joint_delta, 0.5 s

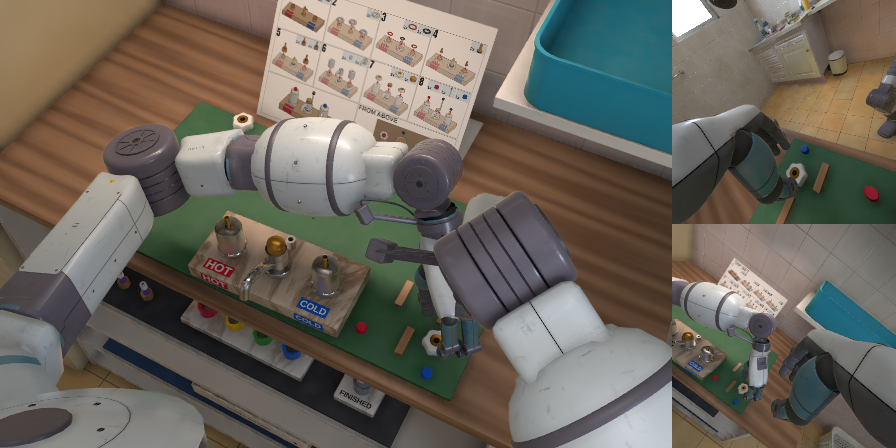R joints 147 45 -73 119 91 -85 49, 620 -53 366, 1 0 -100, 88 47 0, 42, tips 21 27 153, 30 89 155, 5 90 155. L joints 111 38 -68 100 108 -78 -48, 688 26 76, -1 -1 -100, 29 96 -1, 49, tips 21 -23 153, 34 -92 155, 9 -93 154. Torso joints 279. Base. Camera 237 -276 1043, 38 46 -80, 76 -65 -1

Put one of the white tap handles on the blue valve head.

R500500500500500500500501t501500500 L484499491498481511489501t500500500i501500500 B500500500
